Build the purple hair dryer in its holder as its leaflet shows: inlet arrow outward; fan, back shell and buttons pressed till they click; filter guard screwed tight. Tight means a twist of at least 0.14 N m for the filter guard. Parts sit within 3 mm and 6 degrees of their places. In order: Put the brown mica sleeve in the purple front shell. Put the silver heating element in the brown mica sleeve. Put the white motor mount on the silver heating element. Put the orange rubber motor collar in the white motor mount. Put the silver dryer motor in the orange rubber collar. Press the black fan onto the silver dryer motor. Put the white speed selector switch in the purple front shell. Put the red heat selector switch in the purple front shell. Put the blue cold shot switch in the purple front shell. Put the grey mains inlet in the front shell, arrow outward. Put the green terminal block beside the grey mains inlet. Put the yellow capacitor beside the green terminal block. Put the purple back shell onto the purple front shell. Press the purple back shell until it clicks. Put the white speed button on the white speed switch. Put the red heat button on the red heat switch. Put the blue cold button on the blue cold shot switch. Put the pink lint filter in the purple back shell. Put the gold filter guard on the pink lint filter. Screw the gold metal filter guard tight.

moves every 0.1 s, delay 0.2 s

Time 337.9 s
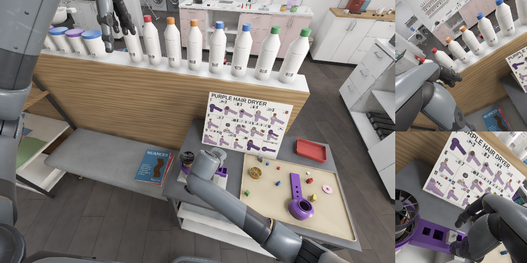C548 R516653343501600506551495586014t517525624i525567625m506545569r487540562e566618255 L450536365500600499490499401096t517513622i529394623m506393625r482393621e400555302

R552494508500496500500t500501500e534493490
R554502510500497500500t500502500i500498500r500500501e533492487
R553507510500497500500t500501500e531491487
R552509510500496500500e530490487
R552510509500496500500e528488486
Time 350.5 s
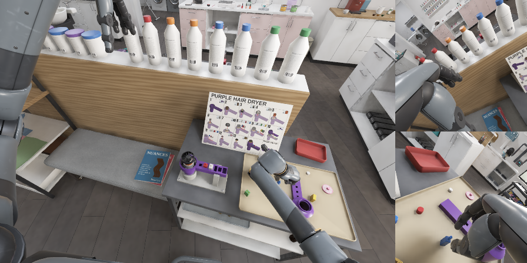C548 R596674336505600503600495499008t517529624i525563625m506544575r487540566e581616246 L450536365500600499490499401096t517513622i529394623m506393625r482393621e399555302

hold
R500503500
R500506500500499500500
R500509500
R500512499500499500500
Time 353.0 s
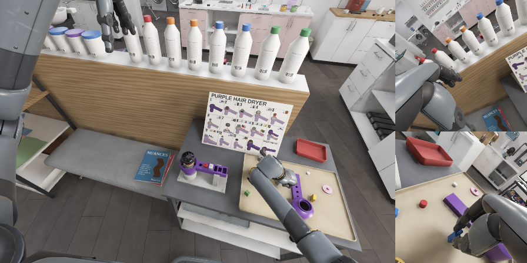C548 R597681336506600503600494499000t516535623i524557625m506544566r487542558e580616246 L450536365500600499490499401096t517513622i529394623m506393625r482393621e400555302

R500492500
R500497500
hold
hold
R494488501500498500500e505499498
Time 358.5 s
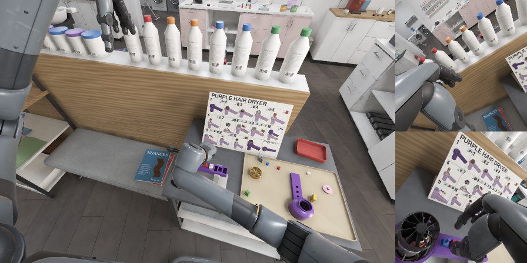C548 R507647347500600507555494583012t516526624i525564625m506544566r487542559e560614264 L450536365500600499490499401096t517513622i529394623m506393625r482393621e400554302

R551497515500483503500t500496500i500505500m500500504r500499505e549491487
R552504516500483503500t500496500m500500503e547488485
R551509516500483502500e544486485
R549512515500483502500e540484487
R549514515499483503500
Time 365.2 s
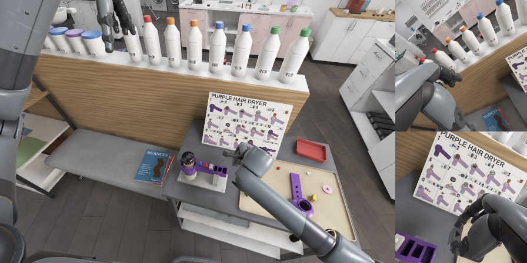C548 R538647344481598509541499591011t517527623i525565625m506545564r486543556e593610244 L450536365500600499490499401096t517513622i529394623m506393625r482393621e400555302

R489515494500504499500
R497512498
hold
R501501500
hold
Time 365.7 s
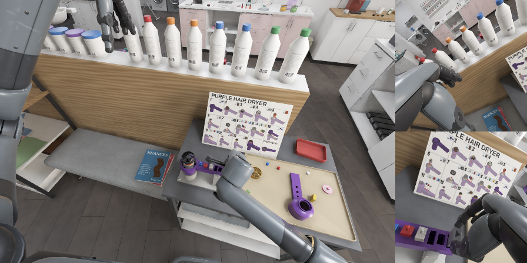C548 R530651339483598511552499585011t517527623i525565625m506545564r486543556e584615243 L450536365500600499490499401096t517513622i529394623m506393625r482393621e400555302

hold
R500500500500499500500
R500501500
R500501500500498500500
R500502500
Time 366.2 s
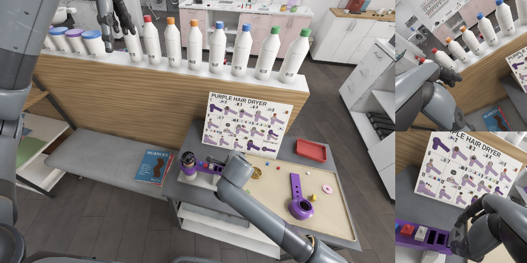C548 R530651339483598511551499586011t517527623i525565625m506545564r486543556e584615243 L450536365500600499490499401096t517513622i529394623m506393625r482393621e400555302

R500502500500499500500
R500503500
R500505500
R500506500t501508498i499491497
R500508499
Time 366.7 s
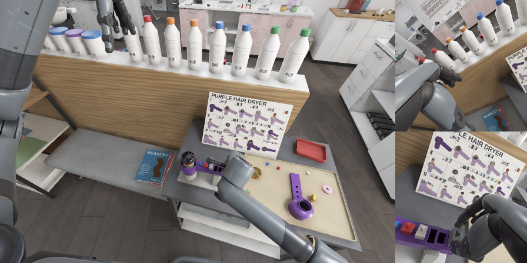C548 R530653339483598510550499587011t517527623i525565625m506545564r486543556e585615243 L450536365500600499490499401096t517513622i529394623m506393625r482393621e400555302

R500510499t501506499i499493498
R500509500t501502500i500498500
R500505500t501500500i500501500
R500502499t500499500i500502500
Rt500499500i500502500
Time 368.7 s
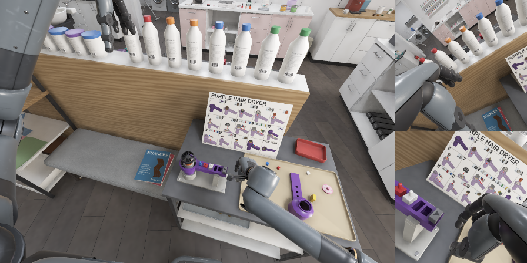C548 R543657333488599504517498599012t517526623i525565624m506544574r487540566e601606236 L450536365500600499490499401096t517513622i529394623m506393625r482393621e400554302

R518517492501483497500
R517517492501483497500
R515518492501484497500
R513519493502484497500
R512520494502484497500
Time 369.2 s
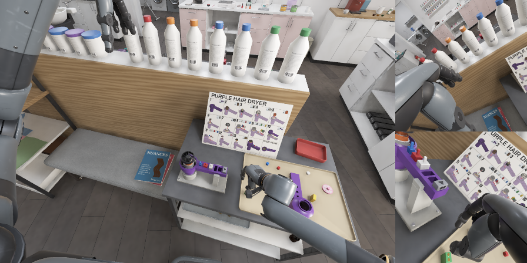C548 R553666328494600502486497599014t517525624i525567625m506544575r487540567e611596233 L450536365500600499490499401096t517513622i529394623m506393625r482393621e400554302

R510520495501487498500
R506519497500492499500
R503514498
R501506499
hold
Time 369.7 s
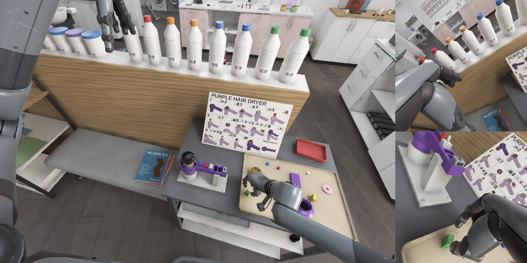C548 R558677326497600503464496593014t517525624i525567625m506544575r487540567e614592234 L450536365500600499490499401096t517513622i529394623m506393625r482393621e400554302

R500500500
hold
R500501500501500500500
R500503500
R500505500
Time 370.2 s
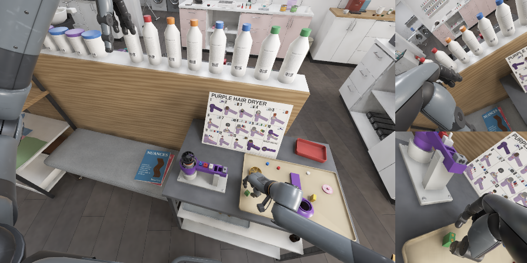C548 R558678326497600504464496593014t517525624i525567625m506544575r487540567e614593234 L450536365500600499490499401096t517513622i529394623m506393625r482393621e400554302

R499507501
R499509500
R500509500
R500507500t500507500i499494500
R500505500
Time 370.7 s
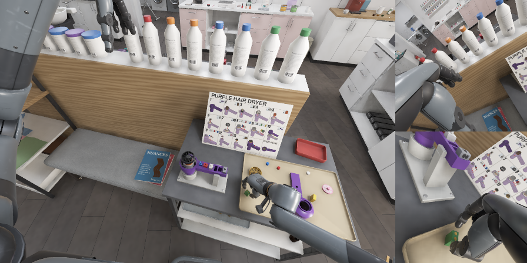C548 R558681326497600504464495593014t517525624i525567625m506544575r487540567e612595234 L450536365500600499490499401096t517513622i529394623m506393625r482393621e400554302

R500503500t500507499i499493499
Rt501503499i500497499
Rt501506498i500494498m500500498r500500499
Rt501509497i499491497m500500497r500500497
Rt501509498m500500497
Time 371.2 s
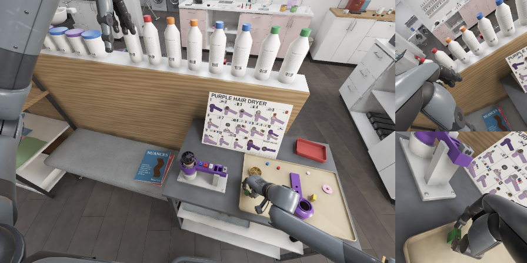C548 R558683326497600504464495593006t517531624i525562625m506544575r487540567e611596234 L450536365500600499490499401096t517513622i529394623m506393625r482393621e400554302

Rm500500497r500500497
Rt502508498m500500497r500500497
Rm500500497r500500497
hold
Rm500500497r500500497
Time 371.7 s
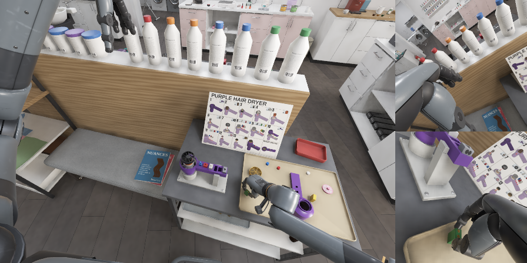C548 R558683326497600504464495593005t516531623i525562625m506544570r487540562e611596234 L450536365500600499490499401096t517513622i529394623m506393625r482393621e400554302

R500499500
R500497499m500500497r500501497
R500493500
R500488500m500500497e507491503
R500485500m500501498r500501499
R500485500
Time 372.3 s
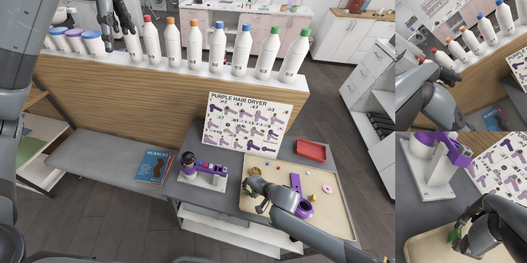C548 R558682326497600504464495593005t516531623i525562625m506544565r487541558e611596234 L450536365500600499490499401096t517513622i529394623m506393625r482393621e400554302

R500488500
hold
hold
hold
hold
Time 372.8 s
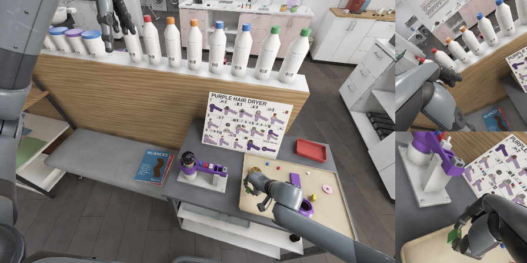C548 R558676326497600504464495593006t516531623i525562625m506545563r487542557e614591234 L450536365500600499490499401096t517513622i529394623m506393625r482393621e400554302

R499488501500503500500
R498476501500507500500
R496470501500512500500
R494470502500516500500
R490470504500518500500
R486472506500518500500
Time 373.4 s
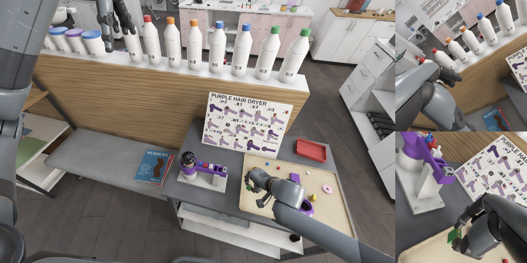C548 R556666326497600505476495597006t516531623i525562625m506545563r487542557e614592231 L450536365500600499490499401096t517513622i529394623m506393625r482393621e400554302

R483475508500517500500
R480478509500517500500e481521514
R477481510500517500500e476523519
R475484511499517500500e471525522
R473486512499518500500e466524525
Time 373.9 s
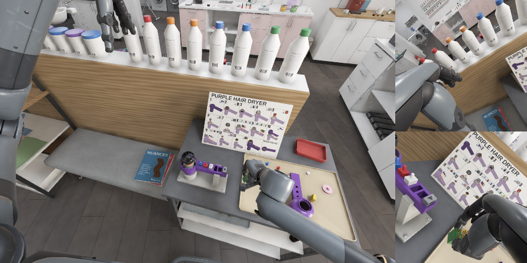C548 R549654329498600505506495600006t516531623i525562625m506545563r487542557e608599234 L450536365500600499490499401096t517513622i529394623m506393625r482393621e400554302

R472488512500517499500
R472491512500517499500
R473493513500517500500
R473498512500517500500t503508498i499491497r500501500
R475504511500515500500
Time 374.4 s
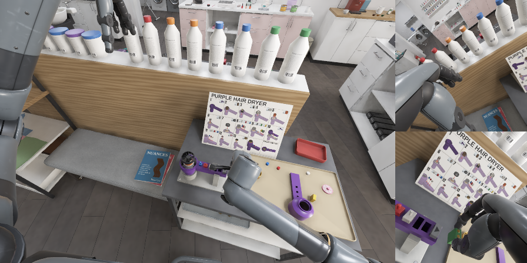C548 R534646336500600505540495591006t516531623i525562625m506545563r487542557e586613249 L450536365500600499490499401096t517513622i529394623m506393625r482393621e400555302

R483512507500510500500
R492515503
R499511501
hold
hold
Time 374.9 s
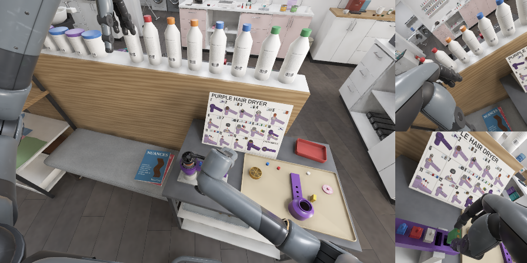C548 R525650340501600505557496582006t517531624i525562625m506545563r486543557e575616254 L450536365500600499490499401096t517513622i529394623m506393625r482393621e400555302

hold
hold
hold
R499500500
hold
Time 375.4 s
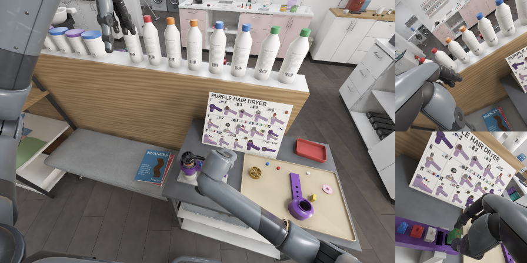C548 R525651341500600505556496582006t517531624i525562625m506545563r486543557e575616254 L450536365500600499490499401096t517513622i529394623m506393625r482393621e400555302

hold
hold
hold
R500500500500499500500
hold
R500501500500498500500
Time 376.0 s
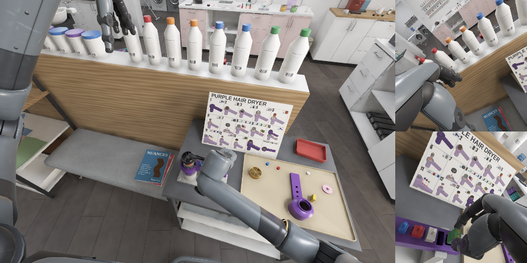C548 R525651341500600505556496582006t517531624i525562625m506545563r486543557e575616254 L450536365500600499490499401096t517513622i529394623m506393625r482393621e400555302

R500502500
R501502499e504499502
R501503499
R500504500
R500506500
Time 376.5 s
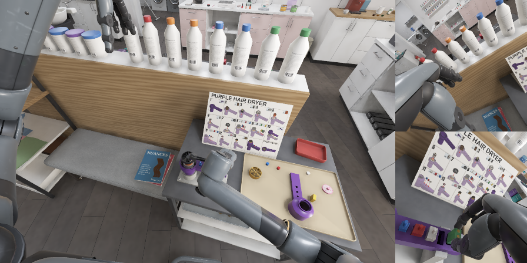C548 R525652341500600505555496584006t517531624i525562625m506545563r486543557e576616254 L450536365500600499490499401096t517513622i529394623m506393625r482393621e400555302

R500508500
R500510500t501506498i499493498
R500509500t501502500i500498500
R500506500t500499500i500501500
Rt500499500i500501500
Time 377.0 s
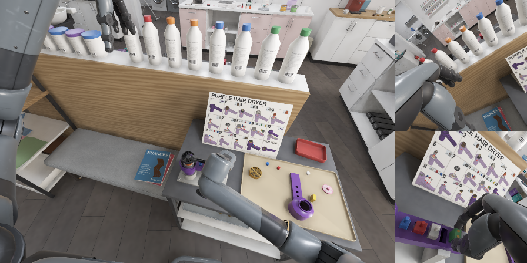C548 R525655341500600505555496584006t517531623i525562625m506545563r486543557e576616254 L450536365500600499490499401096t517513622i529394623m506393625r482393621e400554302

Rt500498500i500502500
Rt500497500i500502500
Rt500496500i500503500
Rt500496500i500502500
Rm500499502r500499502
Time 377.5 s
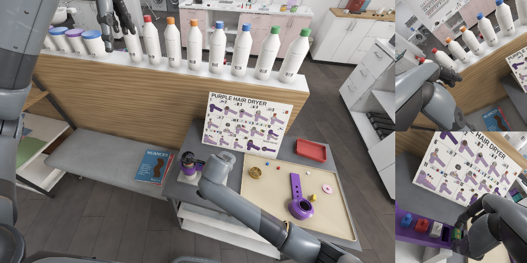C548 R525657341500600505555496584010t516529623i525565625m506545563r486543557e576616254 L450536365500600499490499401096t517513622i529394623m506393625r482393621e400554302

R501493499m500500506r500499505
R503480499m500500506r500499505
R514474497i500501500m500500506r500499505
R531478494500501500500m500499505r500499505
R545488491500503500500t500498500i500502500m500499504r500499504e530493482
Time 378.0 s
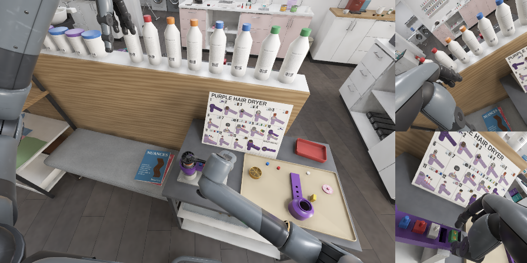C548 R525653340500600505555496584013t516526623i525567625m506545569r487542561e576616253 L450536365500600499490499401096t517513622i529394623m506393625r482393621e400554302

R551498489500503500500m500500503
R552506489500503500500t500497500i500502500
R551511490499503499500
R551512490499503499500e527486473
R550513490500502500500e526484474
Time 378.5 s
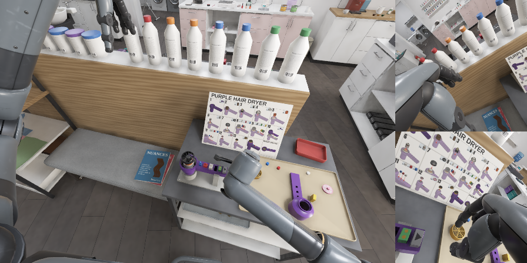C548 R547648336500600505558496582016t516523623i525569625m506544575r487540566e590612243 L450536365500600499490499401096t517513622i529394623m506393625r482393621e399555302

R550513490500502500500e523484474
R551513489500503500500e520484475
R552513489500503499500e518482477
R552513490500503499500e517482478
R550513490500503500500e514483481
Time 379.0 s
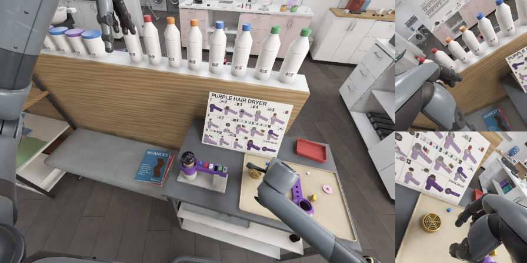C548 R575655331501600504561496579018t516522623i526570625m506544575r487540566e603604229 L450536365500600499490499401096t517513622i529394623m506393625r482393621e400554302

R550513490500503500500e513483482
R551513489e511484484
R550513489500502500500e509485487
R550514489500503499500e508487490
R550515490500503499500e506490493
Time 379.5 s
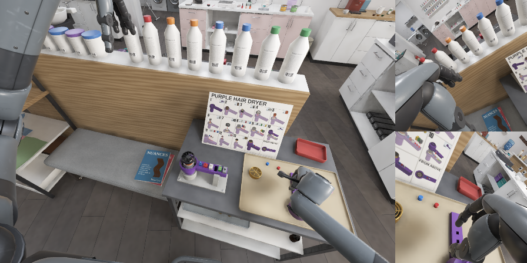C548 R605663324501600504565496576018t516522623i526570625m506544575r487540566e612593217 L450536365500600499490499401096t517513622i529394623m506393625r482393621e400554302

R545518491500503500500e503495496
R538521492e500499499
R528522494500502499500e497504501
R515520497
R506515498
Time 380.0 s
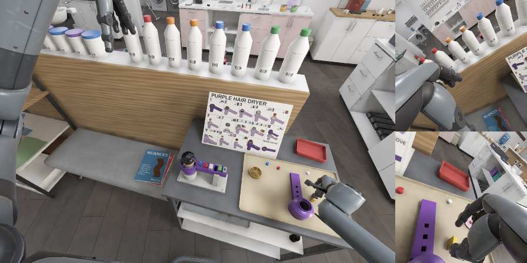C548 R629673320501600504569496573018t516522623i526570625m506544575r487540566e613591216 L450536365500600499490499401096t517513622i529394623m506393625r482393621e400555302

hold
R500501500
hold
hold
R500501500
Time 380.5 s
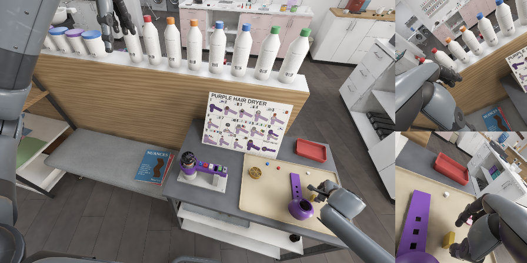C548 R632678319502600504569496572018t516522623i526570625m506544575r487540566e612593217 L450536365500600499490499401096t517513622i529394623m506393625r482393621e400555302

R500503500
R501507500501499501500
R501509500
R500509499
R500508500t501503500i500496499
R500506500t500505500i499493499
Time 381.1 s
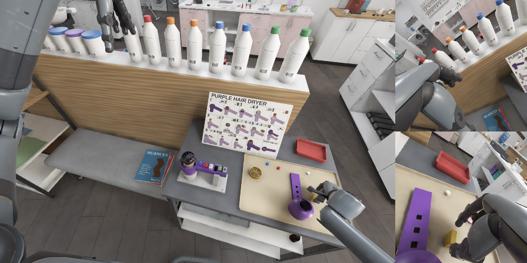C548 R632680319501600505569496573018t516522623i526570625m506544575r487540566e611594217 L450536365500600499490499401096t517513622i529394623m506393625r482393621e400555302

R500504500t500505500i499495500
Rt500504500i500496500
Rt501502499i500499499
Rt501505499i500495498m500500497r500500498
Rt501507499i499493498r500500497
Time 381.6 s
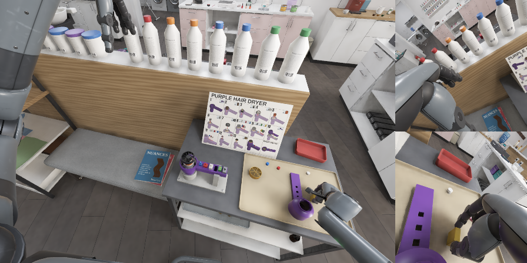C548 R632683319501600505569496573012t516526624i525565625m506544575r487540566e610596218 L450536365500600499490499401096t517513622i529394623m506393625r482393621e400555302

Rt501507499m500500497r500500497
Rm500500497r500500497
Rt501507498i499493498m500500497r500500497
Rm500500497r500500497
Rm500500497r500500497
